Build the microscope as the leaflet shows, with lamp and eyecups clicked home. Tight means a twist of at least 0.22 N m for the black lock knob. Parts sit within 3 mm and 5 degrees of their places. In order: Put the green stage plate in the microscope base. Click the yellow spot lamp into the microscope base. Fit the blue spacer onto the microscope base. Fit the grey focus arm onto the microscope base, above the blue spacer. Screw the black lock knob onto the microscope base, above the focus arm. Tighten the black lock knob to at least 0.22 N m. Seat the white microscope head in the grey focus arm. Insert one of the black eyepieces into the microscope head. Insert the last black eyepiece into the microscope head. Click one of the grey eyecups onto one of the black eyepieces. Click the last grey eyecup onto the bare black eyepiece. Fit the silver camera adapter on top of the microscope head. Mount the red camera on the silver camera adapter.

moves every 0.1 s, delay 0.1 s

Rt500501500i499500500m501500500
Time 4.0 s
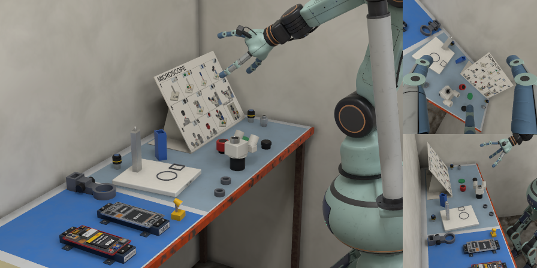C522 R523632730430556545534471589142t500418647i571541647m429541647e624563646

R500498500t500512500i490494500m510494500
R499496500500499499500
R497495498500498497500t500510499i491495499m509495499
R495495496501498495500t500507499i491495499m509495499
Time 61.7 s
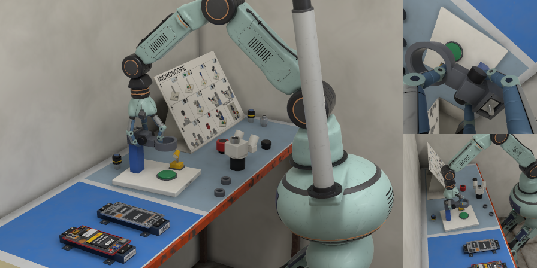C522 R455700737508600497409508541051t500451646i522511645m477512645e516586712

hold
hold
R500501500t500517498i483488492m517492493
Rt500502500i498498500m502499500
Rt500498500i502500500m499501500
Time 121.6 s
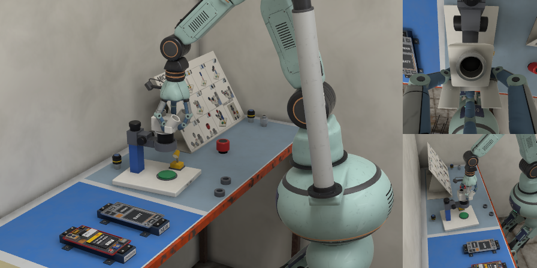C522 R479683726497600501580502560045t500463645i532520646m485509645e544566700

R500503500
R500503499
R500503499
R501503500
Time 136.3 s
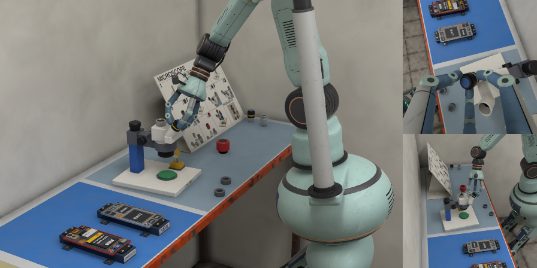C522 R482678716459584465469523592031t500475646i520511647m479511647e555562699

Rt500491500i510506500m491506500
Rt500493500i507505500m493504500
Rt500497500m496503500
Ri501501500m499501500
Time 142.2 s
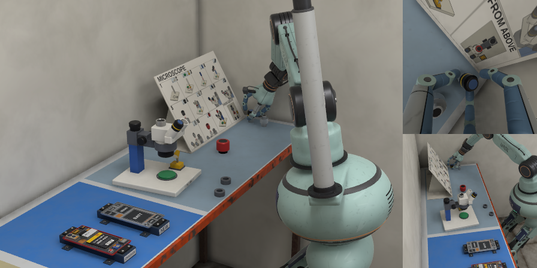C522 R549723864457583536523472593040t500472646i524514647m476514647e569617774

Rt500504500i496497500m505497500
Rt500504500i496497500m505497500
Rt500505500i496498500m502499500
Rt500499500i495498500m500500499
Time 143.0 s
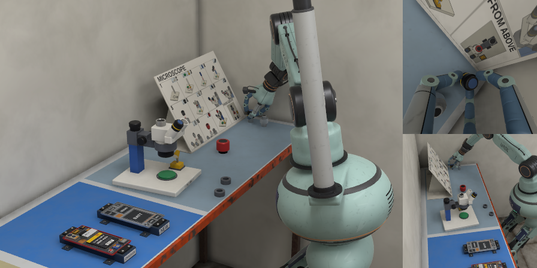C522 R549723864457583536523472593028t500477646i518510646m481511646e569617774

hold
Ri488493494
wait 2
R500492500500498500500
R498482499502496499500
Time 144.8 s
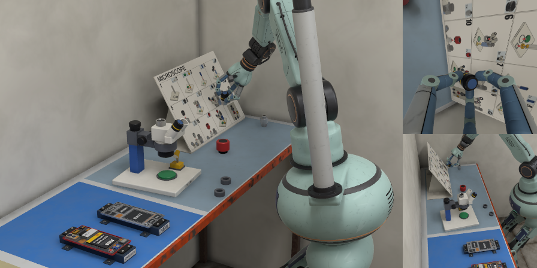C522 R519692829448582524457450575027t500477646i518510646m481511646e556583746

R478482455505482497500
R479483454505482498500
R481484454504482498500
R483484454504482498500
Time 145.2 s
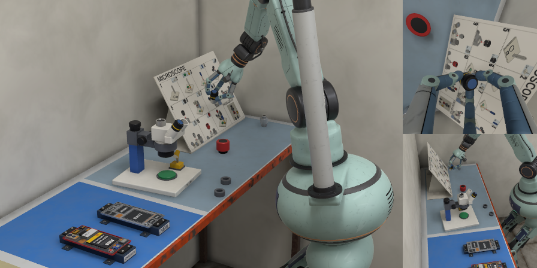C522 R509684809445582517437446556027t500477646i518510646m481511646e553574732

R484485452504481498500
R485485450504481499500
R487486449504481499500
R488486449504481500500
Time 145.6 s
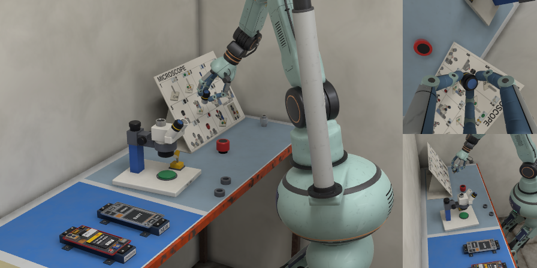C522 R502677787444582507423445532027t500477646i518510646m481510646e554567717

R489487449503481500500
R491488448503481500500i484489491m519487489
R492489450503482501500
R493490450502482501500
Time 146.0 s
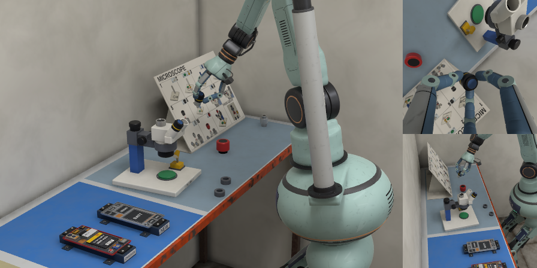C522 R498672764444582496418444506027t500477646i518510646m481510646e557562703

R495491449502481502500
R496493451502481502500
R496495453501481503500
R497497458501481503500
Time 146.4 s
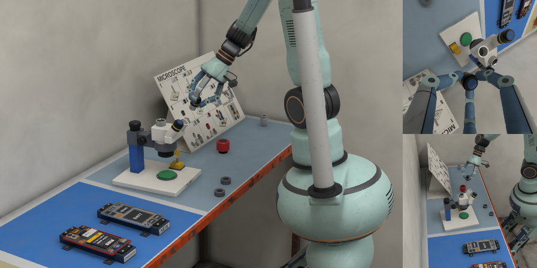C522 R496668741444581484421442480027t500477646i518510646m481510646e563560693

R496501468501483503500
R496504478500486503500
R496506490499491502500
R496506497499495501500t500517492m519486489
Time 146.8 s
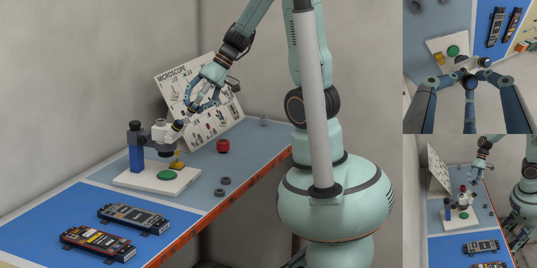C522 R494669728446579472431439462027t500477646i518510646m481510646e562560693

R497504500
R499502501500499500500
hold
hold
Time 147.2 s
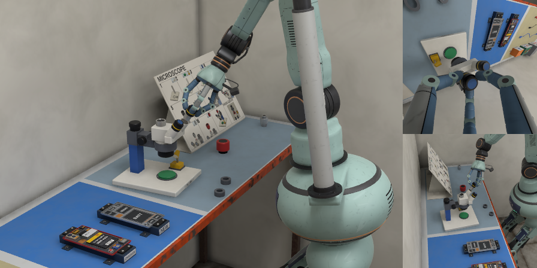C522 R493671728446579469432438460027t500477646i518510646m481510646e561560695

R499500500
hold
R500500500
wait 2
R500501499501501501500
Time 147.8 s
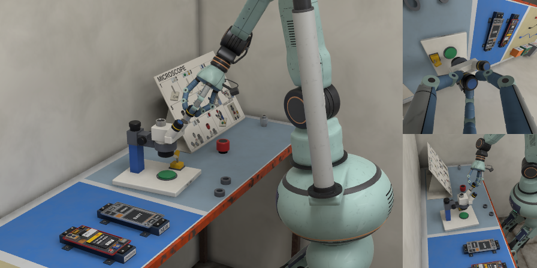C522 R493671728446579470432438460027t500477646i518510646m481510646e561560695

R500503499502501501500
R499504500
R498504500
R497504501500501500500
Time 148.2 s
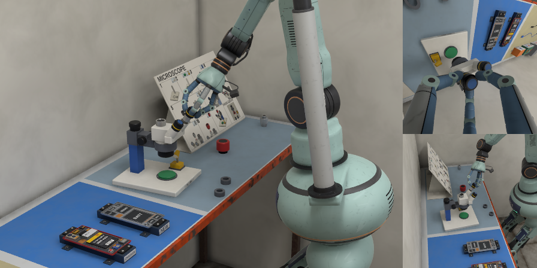C522 R492672728445579471432438460027t500477646i518510646m481510646e561561695

R497504501
R498504501
R498504501
R497504501
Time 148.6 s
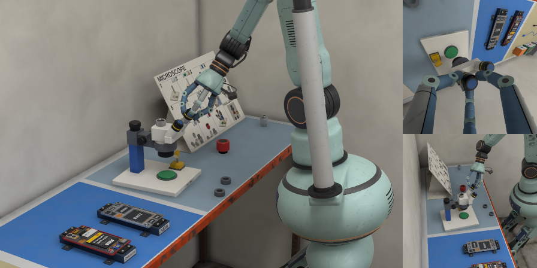C522 R491674728445579472432438460027t500477646i518510646m481510646e559561697

R497504501
R498504502
R498504501
R497504501
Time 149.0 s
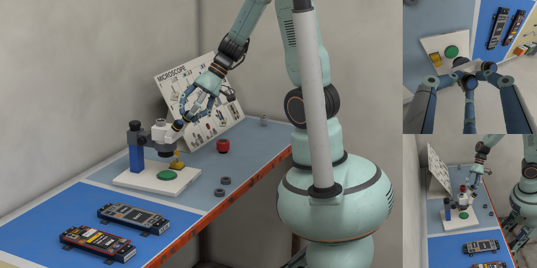C522 R490676729445579472432438460027t500477646i518510646m481510646e558561699

R497504501
R497504501
R498503501
R499502501
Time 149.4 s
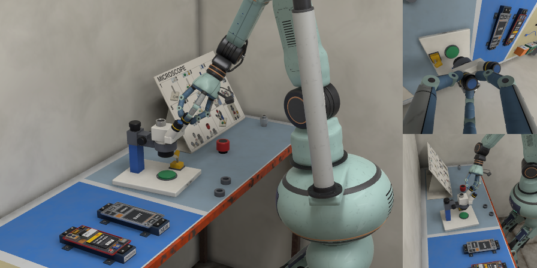C522 R489677729445579472432438460027t500477646i518510646m481510646e556562701

hold
hold
Rt499513494i488492494m514489493
Rt500505498i496497498m505496498
Rt500499500i501500500m499500500
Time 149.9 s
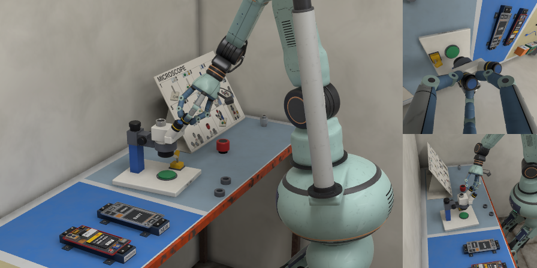C522 R489678730445579472432438460028t500477646i518510646m481510647e556562701

Rt500497500i503502500m497502500
Rt500496500i504503500m496502500
Rt500491500i508506500m491505500
Rt500494500m493504500
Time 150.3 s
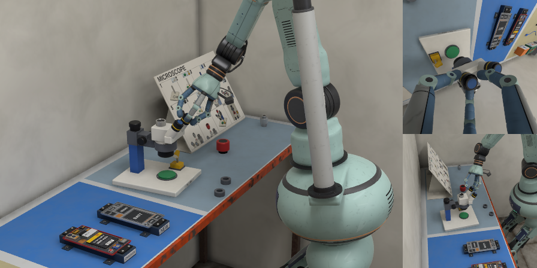C522 R489678730445579472432438460039t500471646i523513646m476513647e556562701

Ri505503501
hold
Rm500501500
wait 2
R504494502
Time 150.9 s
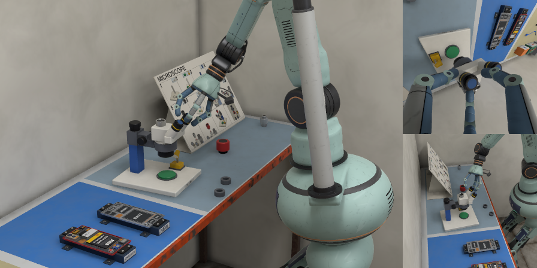C522 R489678730445579472432438460049t500468646i528516647m472516647e556562701

R508488504t500501500i498499500m501499500
R509485505i499500500
R506483506
R499478509
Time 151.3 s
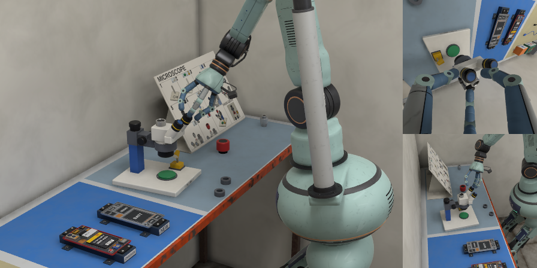C522 R492671732445579472432438460047t500469646i527516647m473516647e560561697

R490474509
R483475508t500499500m499500500
R480480506
R484484504
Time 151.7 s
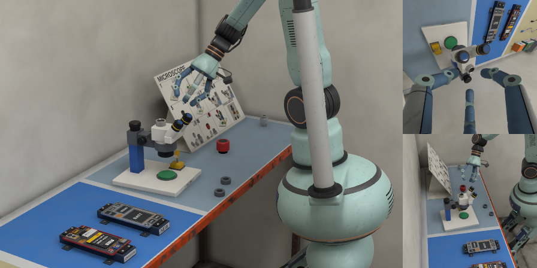C522 R485660736445579472432439460048t500468646i527516647m472515647e561560695

R490489501
R496494500
hold
hold
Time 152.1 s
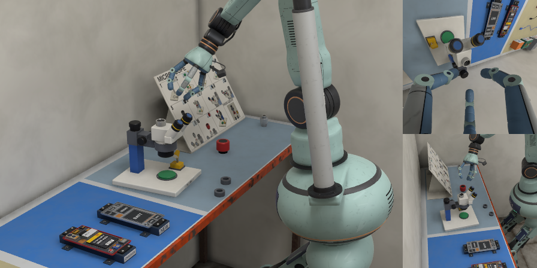C522 R483658736445579472432438460048t500468646i527516647m472516647e561560695

hold
B498498504
B490493514
B480486528
B471478542
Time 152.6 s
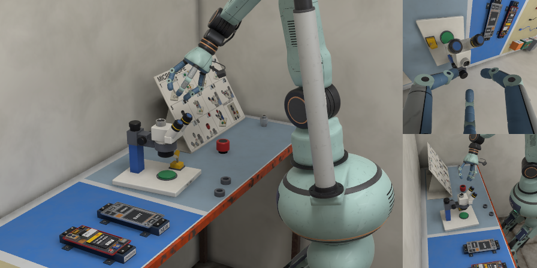C522 R484658734446579470433439458048t500468646i527516647m472516647e566560696

B464472553
B459467561
B458466564
B457465565
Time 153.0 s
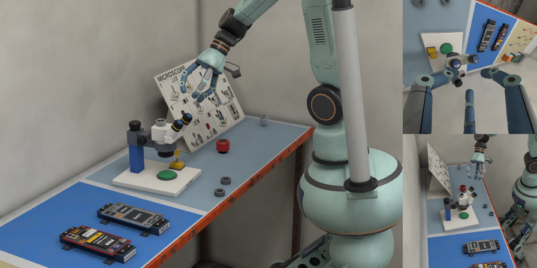C522 R498658727452579462441439448048t500468646i527516647m472516647e585560703

B460468560
B464472554
B472478543
B480484530
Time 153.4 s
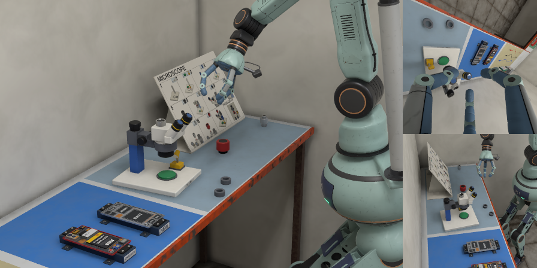C522 R514658722459579454451438438048t500468646i527516647m472516647e602560713

B490492515
hold
hold
hold
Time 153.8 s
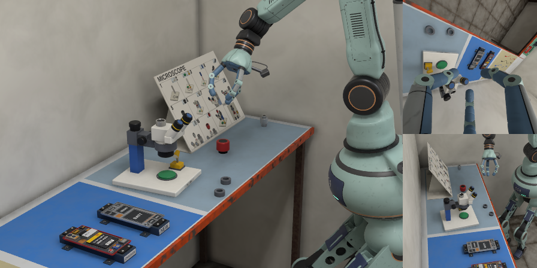C522 R517658721461579452454438436048t500468646i527516647m472516647e604560715

hold
hold
hold
hold
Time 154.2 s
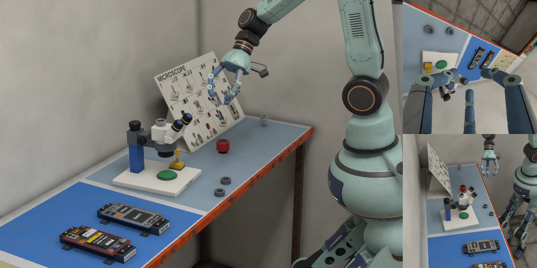C522 R516658721461579452454438436048t500468646i527516647m472516647e604560715

R500502498502501501500
R500505495504502501500
R499517488508502500500
R498531483510503498500
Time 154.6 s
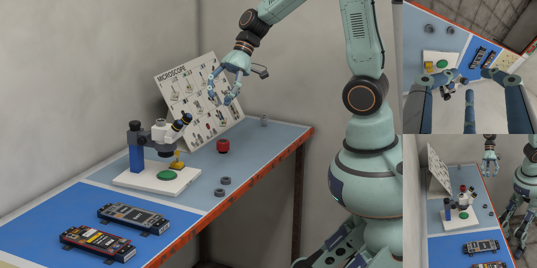C522 R516660720459580456453441434048t500468646i527516647m472516647e605560714

R497540481511503495500
R497544480512502492500
R496546481511502490500
R495546483510502489500
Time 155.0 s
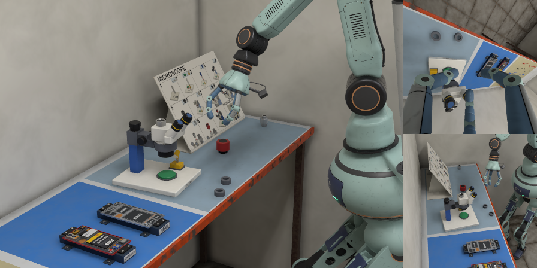C522 R515678712466590473446458427048t500468646i527516647m472515647e596562715

R496547485510501488500
R497547487510501488500
R497548489509501488500
R497548492508501488500
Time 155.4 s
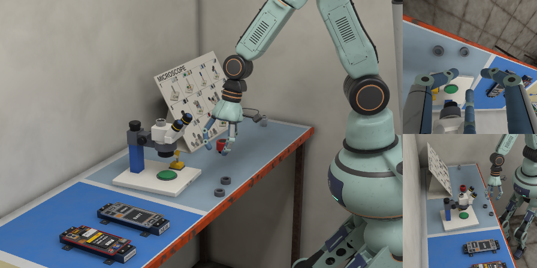C522 R514699706483598487439480423048t500468646i527516647m472515647e576571713

R498545495508501489500
R498537497507501492500
R500527498504501495500
R500517499502500497500
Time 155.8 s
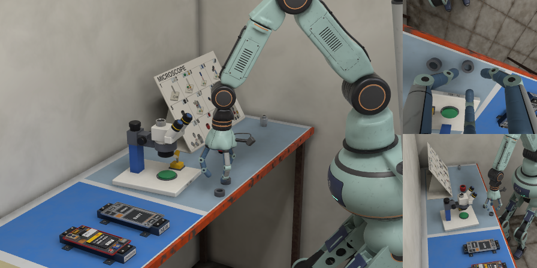C522 R513718704498600498437497423048t500468646i527516647m472515647e560582709

R500508500
R500503500
hold
hold
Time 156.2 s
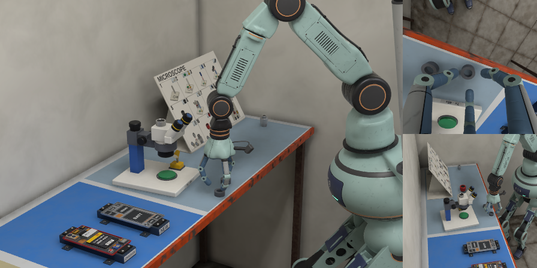C522 R513721704500600499437499422048t500468646i527516647m472515647e558584709

hold
R501509502501501499500
R502517503
R501519502
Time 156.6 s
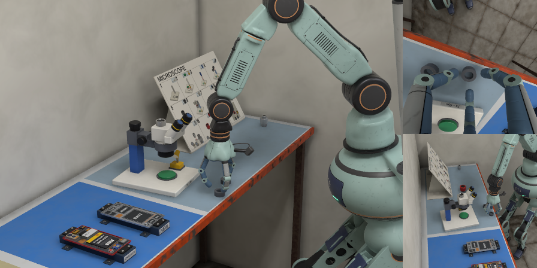C522 R514725705501600500436501423048t500468646i527516647m472515647e556586709

R501517501
R501510500
hold
Ri501500500m500501500
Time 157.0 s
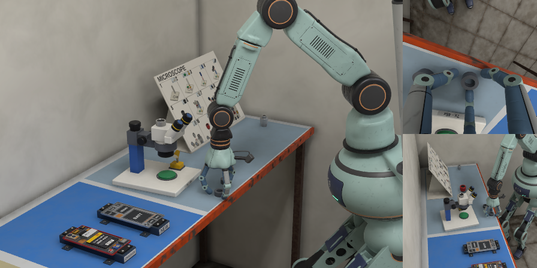C522 R514729705500600500436500423048t500468646i527516646m472515646e554589709

Rt500504500i497498500m504498500
hold
Rt500504500
R500502500t500504500i497498500m504498500
Rt500504500i497498500m504498500
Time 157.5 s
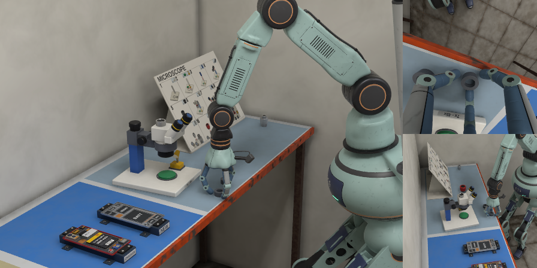C522 R514729705500600500436501423040t500472646i524514646m475514646e554589708

Rt500504500i497498500
Rt500504500i497498500m504498500
Rt500504500i497498500
Rt500504500i497498500m504498500
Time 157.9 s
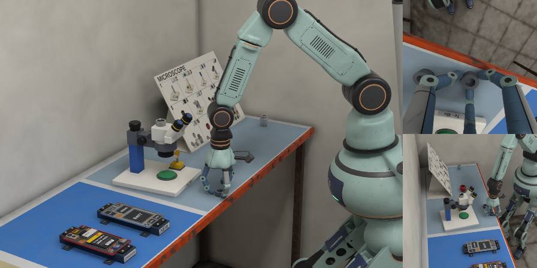C522 R514729705501600500436501423031t500477646i521512646m479512646e553589708

Rt500504500i501500500
Rt500502499i498499499m502499499
Rt500505498i492496497m507496497
Rt500509496i487492494m512493494
R500502500t500510496i487492494m513493494
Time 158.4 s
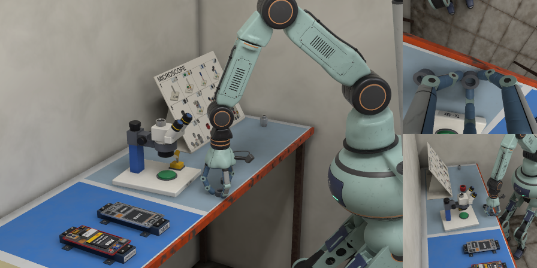C522 R514729705501600501436501423029t500478646i520512646m481511646e553589708

hold
Ri488493495
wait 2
R500492500500500502500
R500481500500501503500
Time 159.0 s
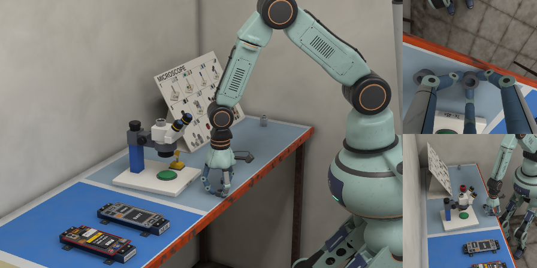C522 R514728705500600501436500423028t500478646i519511646m481511646e554588709

R499467500502502507500
R497456500503503512500
R495450500503504514500
R493450502503505514500
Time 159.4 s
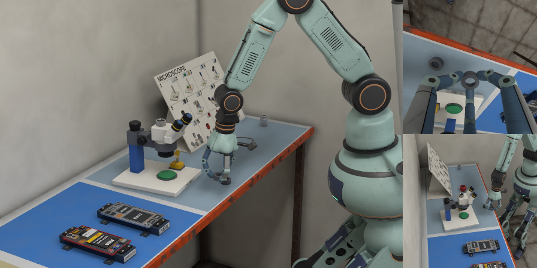C522 R513711705485599504433493426028t500478646i519511646m481511646e569575709

R488449503504505515500
R486452504504505514500
R483453505503505514500
R479455506503505514500
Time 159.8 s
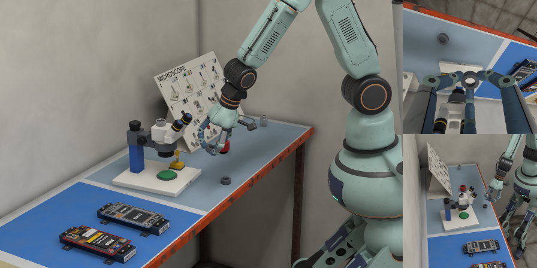C522 R506688707463592512431481430028t500478646i519511646m481511646e586566710

R475457507504506513500
R472462508504507511500
R472471508503506509500
R474480508503505506500
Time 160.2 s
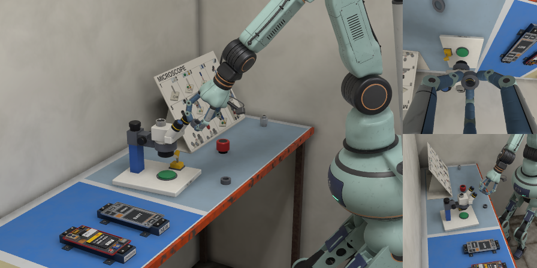C522 R494672711450584520429473436028t500478646i519511646m481511646e592564711

R481492506502504503500
R488501504501502501500
R495503502
R498501501
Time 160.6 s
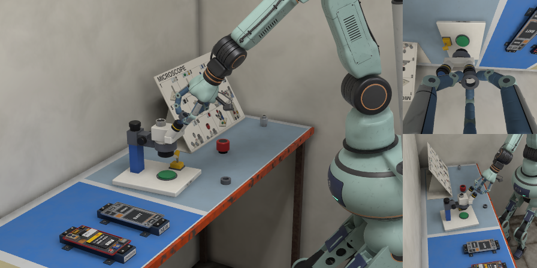C522 R488670713449582524427472438028t500478646i519511646m481511646e588565710

hold
R500501500
R500501500
Rm511493495
